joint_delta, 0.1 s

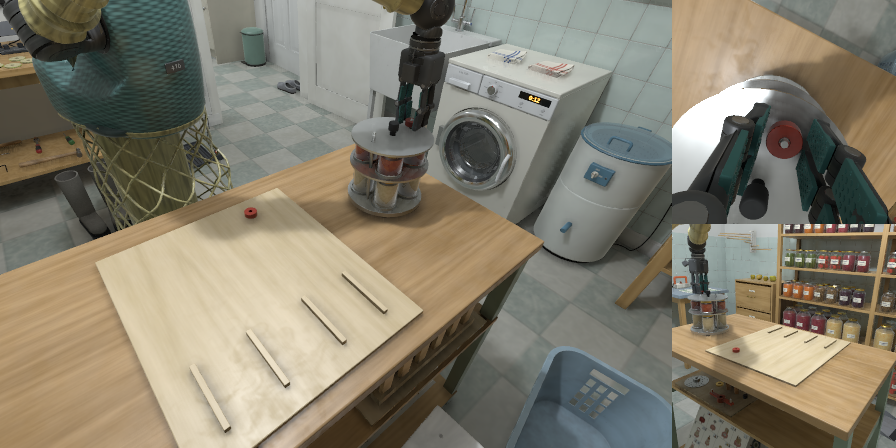R joints 121 -4 44 64 142 69 143, 868 153 206, 1 0 -100, 99 -14 0, 36. Torso joints 630. Base. Camera 1171 -623 565, -41 64 -65, 82 57 3

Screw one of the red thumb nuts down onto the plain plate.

R499501502501498501491506 B500500500
